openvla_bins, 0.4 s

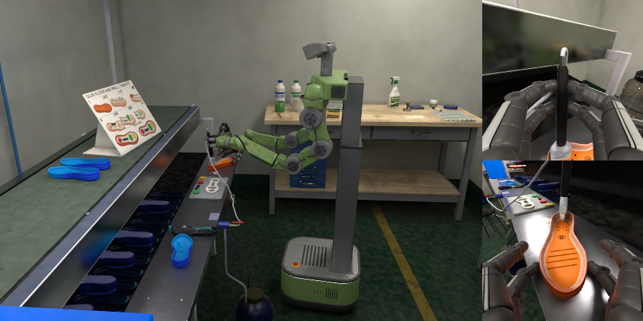R -84 -14 2580, -55 58 -60, -81 -19 56, 103, tips 18 -57 146, 18 62 147, -18 44 147, -18 -43 147. L -182 -119 2426, -73 -11 67, 67 -30 68, 9, tips 18 12 145, 18 -13 145, -18 -14 146, -18 13 145. Base. Camera 869, -1 -94 -33

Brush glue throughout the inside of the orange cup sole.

128 128 128 128 128 128 209 128 128 128 128 128 128 128 128 128 128 128 128 131 128 129 126 129 128 0 128 128 128 128 128 128 128 128 128 128 128 128 128 128 128
